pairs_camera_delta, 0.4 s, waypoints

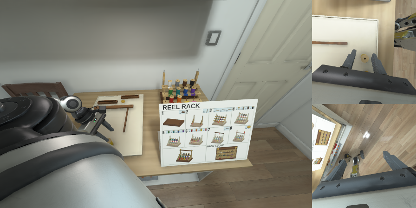R 464 222 181, 0 73 68, 77 44 -47, 110. L -229 146 501, 42 70 58, -12 68 -73, 46. Base. Head 40 43. Camera 549, 0 -73 -68

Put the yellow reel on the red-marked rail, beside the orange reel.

R: position x=+0 y=+0 z=+0 | L: position x=-13 y=+17 z=+3 rotation rx=+0.0 ry=+2.9 rz=+2.0 | base forward=+0 left=+0 turn_left=+0.0
